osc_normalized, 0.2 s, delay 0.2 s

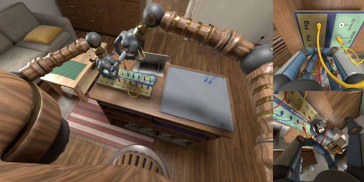R 586 277 282, 0 57 -82, 0 82 57, 0, tips 0 -7 162, 115 0 177, 0 8 162, -116 0 177. L 575 362 81, 0 -22 -97, 70 69 -16, 5, tips 0 12 178, 10 0 178, 1 -12 179, -15 1 179. Base. Camera 104 26 724, 53 17 -83, 31 -95 0

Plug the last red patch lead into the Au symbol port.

[0.000, 0.000, 0.000, 0.000, 0.000, 0.000, 1.00, 0.000, 0.000, 0.000, 0.000, 0.000, 0.000, 0.000, 0.000, 0.000, 0.000, 0.000, 0.000, 0.002, -0.001, -0.020, 0.000, 0.000, 0.000, 1.00, 0.000, 0.000, 0.000, 0.000, 0.000, 0.000, 0.000, 0.000, 0.000, 0.000, 0.000, 0.000, 0.000, 0.000, 0.000]
